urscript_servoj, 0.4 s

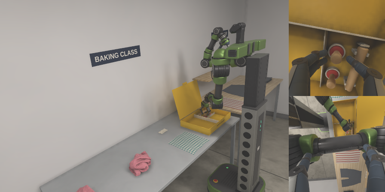R joints -1 78 130 -1 113 1, 264 -216 734, 0 0 -100, 100 0 0, 126, tips 0 -75 146, 12 74 147, -12 74 147. L joints -52 16 72 -35 -69 -115, 442 -153 55, -2 0 -100, 100 10 -2, 46, tips 0 32 145, 12 -31 146, -12 -31 146. Torso joints 737. Base. Camera -645 1680 1040, 72 -62 -32, -68 -73 -10
servoj([-0.0248, 1.3564, 2.2615, -0.0174, 1.9677, 0.0121]) # right
rq_move(0) # right
set_thumb([0.000, -0.075, 0.146]) # right
set_index([0.012, 0.074, 0.147]) # right
set_middle([-0.012, 0.074, 0.147]) # right
servoj([-0.9114, 0.2773, 1.2628, -0.6038, -1.2049, -2.0097]) # left
rq_move(161) # left
set_thumb([0.000, 0.032, 0.145]) # left
set_index([0.012, -0.031, 0.146]) # left
set_middle([-0.012, -0.031, 0.146]) # left
set_torso([0.737])
set_base([0.000, 0.000, 0.0000])

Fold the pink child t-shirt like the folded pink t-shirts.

servoj([-0.9161, 0.2487, 1.3928, -0.6083, -1.2848, -2.0510]) # left
rq_move(29) # left
set_thumb([0.000, 0.068, 0.145]) # left
set_index([0.012, -0.064, 0.147]) # left
set_middle([-0.012, -0.068, 0.147]) # left
set_base([0.000, 0.000, -0.0002])
